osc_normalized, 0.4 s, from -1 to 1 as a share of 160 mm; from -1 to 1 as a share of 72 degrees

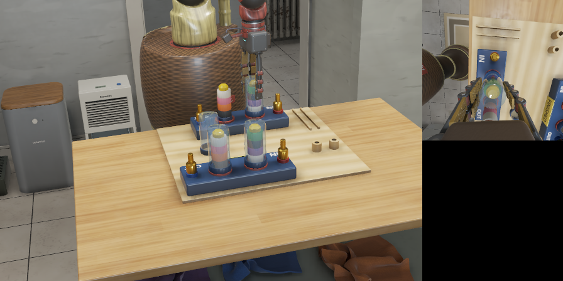R 483 -149 129, 0 -1 -100, 95 -32 0, 53. Base. Camera 1724 -1244 769, -72 54 -44, 62 78 -6

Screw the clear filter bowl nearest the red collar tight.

[0.001, -0.001, -0.002, 0.004, -0.002, -0.606, 0.24, 0.000, 0.000, 0.000]
